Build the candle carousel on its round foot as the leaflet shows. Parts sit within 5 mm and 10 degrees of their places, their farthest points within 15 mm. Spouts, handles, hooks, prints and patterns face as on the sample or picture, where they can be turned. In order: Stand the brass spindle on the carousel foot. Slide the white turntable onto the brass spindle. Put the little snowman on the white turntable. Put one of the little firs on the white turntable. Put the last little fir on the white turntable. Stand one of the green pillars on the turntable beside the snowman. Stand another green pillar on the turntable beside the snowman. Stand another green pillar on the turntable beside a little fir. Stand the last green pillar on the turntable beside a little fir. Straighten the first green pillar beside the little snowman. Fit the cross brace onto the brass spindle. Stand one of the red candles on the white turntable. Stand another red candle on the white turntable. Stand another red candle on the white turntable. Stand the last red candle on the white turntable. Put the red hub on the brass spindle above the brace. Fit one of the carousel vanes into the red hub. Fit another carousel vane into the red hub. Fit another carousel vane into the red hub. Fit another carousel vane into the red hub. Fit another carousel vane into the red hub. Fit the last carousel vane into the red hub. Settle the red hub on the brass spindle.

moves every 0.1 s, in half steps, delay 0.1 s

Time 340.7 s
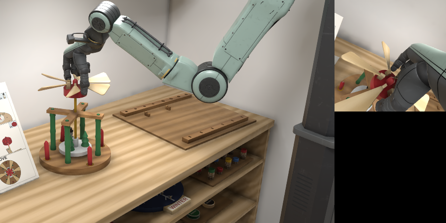C521 R437615598498600499440499580055t519505649i519607650m508552590r487548580e536598568

R500454500
R500462500500500500500
R500482500
hold
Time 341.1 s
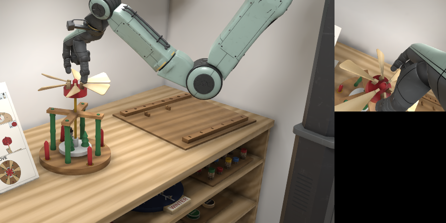C521 R437607598498600499440499580055t519505649i519607650m508552590r487548580e533596569

hold
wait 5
R501486501
R504470504
R519474512499498501500
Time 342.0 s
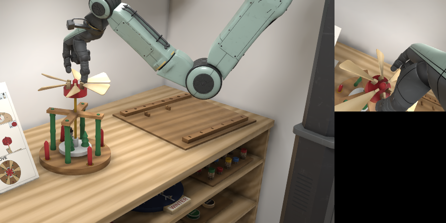C521 R438605599498600499440499580055t519505649i519607650m508552590r487548580e531596569

R539484522499496501500
R567490539500496500500
R589492554500494500500
R600494559501494501500
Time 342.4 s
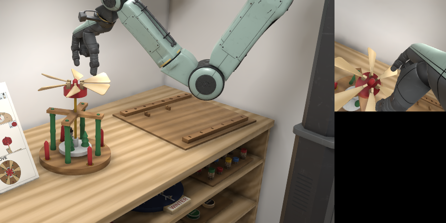C521 R449602605497600499437499578055t519505649i519607650m508552590r487548580e540600572

R603494562
R602494560503498500500
R602492560503496500500
R602492563503496500500
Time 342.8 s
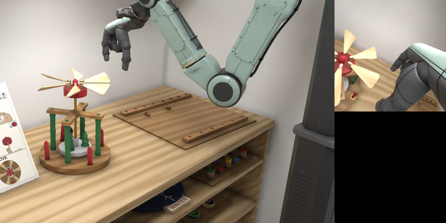C521 R471600619495600501435497576055t519505649i519607650m508552590r487548580e555605575

R599490563503496500500
R585490556504496501500
R564488545504496501500
R530484530504496501500
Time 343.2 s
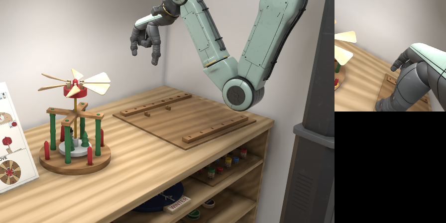C521 R492598632493600503432494573055t519505649i519607650m508552590r487548580e565607577

R502484515504498501500
R495490506504500501500
hold
R500500500
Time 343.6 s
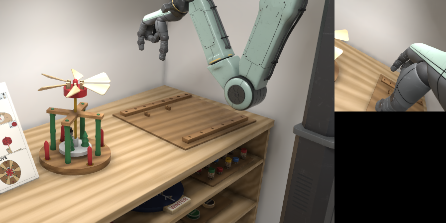C521 R493595635492600505431491572055t519505649i519607650m508552590r487548580e564607578

hold
hold
hold
hold
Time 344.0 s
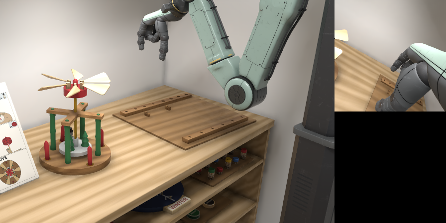C521 R493595635492600506431491572055t519505649i519607650m508552590r487548580e564607578

hold
hold
hold
hold
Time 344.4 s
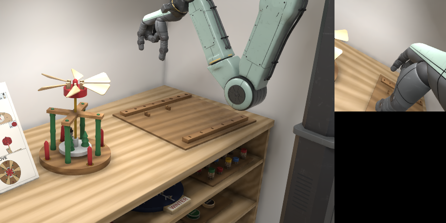C521 R494595635492600506431491572055t519505649i519607650m508552590r487548580e564607578

hold
hold
hold
hold
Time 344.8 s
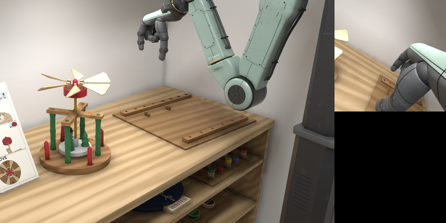C521 R493595635492600506431491572055t519505649i519607650m508552590r487548580e564607578

done
